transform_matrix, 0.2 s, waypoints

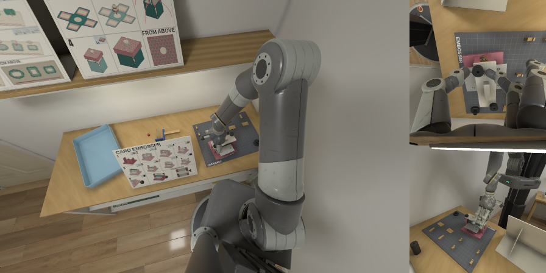R 409 255 144, -1 2 -100, 83 56 0, 34, tips 0 -30 175, 30 108 170, 0 27 177, -30 103 173. Base. Head 20 61. Camera 2 180 979, 46 17 -87, 35 -94 0
matrix: -0.562 0.827 -0.010 0.409 0.827 0.562 0.015 0.255 0.018 0.000 -1.000 0.144; gripper: 0.034; thumb: 0.000 -0.030 0.175; index: 0.030 0.108 0.170; middle: 0.000 0.027 0.177; ring: -0.030 0.103 0.173
base: 0.000 0.000 0.000
head: 0.353 1.058

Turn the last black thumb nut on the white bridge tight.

matrix: -0.876 0.481 -0.008 0.408 0.481 0.877 0.013 0.254 0.013 0.007 -1.000 0.148; gripper: 0.036; thumb: 0.000 -0.031 0.176; index: 0.030 0.120 0.161; middle: 0.000 0.028 0.177; ring: -0.030 0.124 0.158
